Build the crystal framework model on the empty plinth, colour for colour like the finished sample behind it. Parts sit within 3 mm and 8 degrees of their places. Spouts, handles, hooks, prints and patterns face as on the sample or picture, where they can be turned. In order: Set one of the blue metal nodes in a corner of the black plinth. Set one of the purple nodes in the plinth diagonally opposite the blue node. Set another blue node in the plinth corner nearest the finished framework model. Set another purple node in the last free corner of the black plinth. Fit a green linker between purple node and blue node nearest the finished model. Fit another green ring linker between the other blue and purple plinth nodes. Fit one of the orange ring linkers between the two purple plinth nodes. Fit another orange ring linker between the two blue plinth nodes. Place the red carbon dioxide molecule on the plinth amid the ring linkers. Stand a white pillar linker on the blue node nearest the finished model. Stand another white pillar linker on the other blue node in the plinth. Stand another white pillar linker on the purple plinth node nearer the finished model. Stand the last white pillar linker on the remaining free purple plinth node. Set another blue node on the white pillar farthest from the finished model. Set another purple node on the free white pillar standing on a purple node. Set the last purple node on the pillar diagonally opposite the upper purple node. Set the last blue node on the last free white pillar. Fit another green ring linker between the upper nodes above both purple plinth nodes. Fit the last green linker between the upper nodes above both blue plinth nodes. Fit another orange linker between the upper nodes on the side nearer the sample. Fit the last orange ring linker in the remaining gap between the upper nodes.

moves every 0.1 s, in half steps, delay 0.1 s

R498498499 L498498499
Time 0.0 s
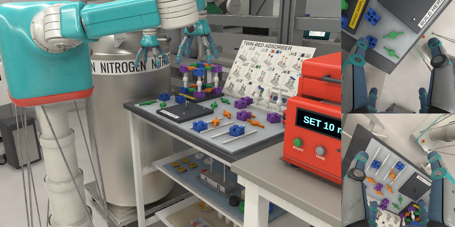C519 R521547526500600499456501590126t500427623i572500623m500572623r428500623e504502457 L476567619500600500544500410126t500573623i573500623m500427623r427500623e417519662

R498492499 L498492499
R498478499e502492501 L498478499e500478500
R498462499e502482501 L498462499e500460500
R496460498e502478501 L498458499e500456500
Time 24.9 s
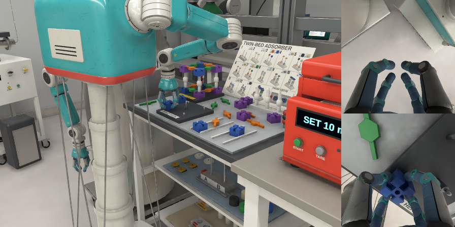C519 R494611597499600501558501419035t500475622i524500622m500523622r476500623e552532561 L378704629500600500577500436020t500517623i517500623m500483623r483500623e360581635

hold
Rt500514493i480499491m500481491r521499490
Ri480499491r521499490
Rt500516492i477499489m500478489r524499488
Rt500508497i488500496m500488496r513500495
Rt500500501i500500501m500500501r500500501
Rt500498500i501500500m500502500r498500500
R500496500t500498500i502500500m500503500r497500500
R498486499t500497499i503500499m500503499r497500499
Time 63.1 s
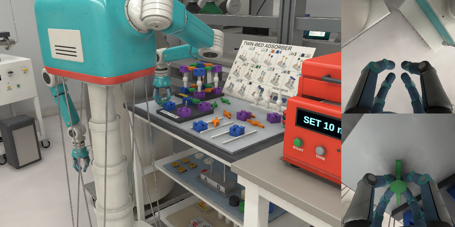C519 R487612620500600500564500423025t500481622i519500622m500520622r481500622e539539573 L378704629500600500577500436020t500517623i517500623m500483623r483500623e359581635

R510448474500472500500i474500485r525500485
R518466458500470500500i475500485
R523482447500468500500
R523490445500468500500
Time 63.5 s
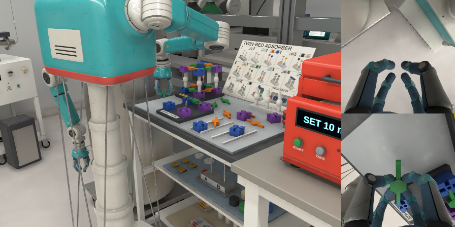C519 R489602615500600500577500436024t500482622i519500622m500520622r481500622e544534571 L378704629500600500577500436020t500517623i517500623m500483623r483500623e359581635

R523494445500468500500
R523494445500466500500
R525494441498466499500
R527492440498468499500
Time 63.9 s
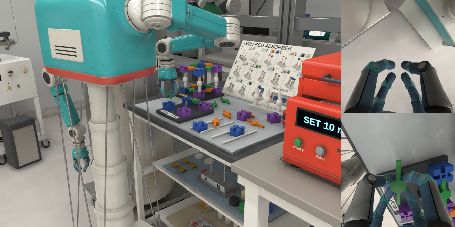C519 R494601603500600501590500457024t500482622i519500622m500520622r481500622e552530563 L378704629500600500577500436020t500517623i517500623m500483623r483500623e359581635

R528494438500470500500
R526496437500472500500
R521506450500480500500
R513514471500488500500
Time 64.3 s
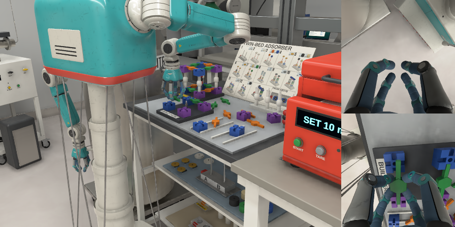C519 R500600590500600500598500479024t500482622i519500622m500520622r481500622e559527552 L378704629500600500577500436020t500517623i517500623m500483623r483500623e359581635

R505512487
hold
hold
hold
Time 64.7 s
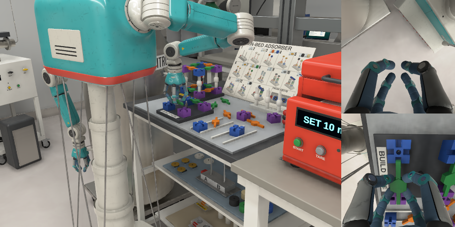C519 R502603586500600500599500484024t500482622i519500622m500520622r481500622e560527549 L378704629500600500577500436020t500517623i517500623m500483623r483500623e359581635

R500504500499502502500
R500510500
R498512499
R498510499
R498508499
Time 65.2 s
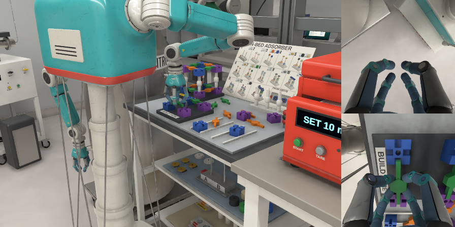C519 R502605586499600500599501484024t500482622i519500622m500520622r481500622e560529548 L378704629500600500577500436020t500517623i517500623m500483623r483500623e359581635

R498506499
hold
R500500500
hold
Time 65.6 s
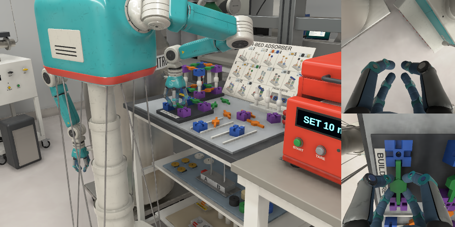C519 R502606586499600500599501484024t500482622i519500622m500520622r481500622e560529549 L378704629500600500577500436020t500517623i517500623m500483623r483500623e359581635

hold
hold
R501502498
R501504498
R501508498
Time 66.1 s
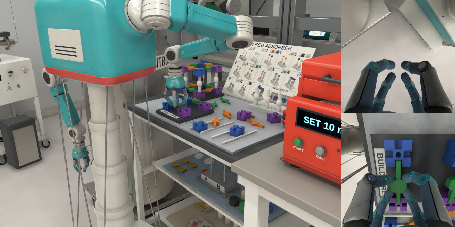C519 R502607586499600500599501484024t500482622i519500622m500519622r481500622e560530548 L378704629500600500577500436020t500517623i517500623m500483623r483500623e359581635

R501510498
R500508500
R501506498
R501504498
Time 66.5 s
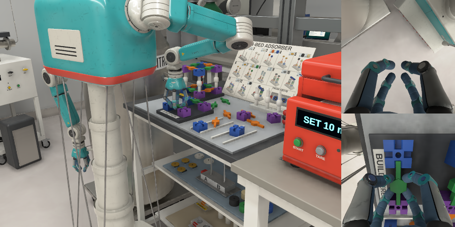C519 R502608586499600500599501484024t500482622i519500622m500519622r481500622e559531548 L378704629500600500577500436020t500517623i517500623m500483623r483500623e359581635

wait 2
R501502498t500509496i486500494m500486494r514500494
R501500498t500501500i499500500m500499500r501500500
Rt500499500i501500500m500501500r499500500
R501496498t500498500i502500500m500502500r498500500
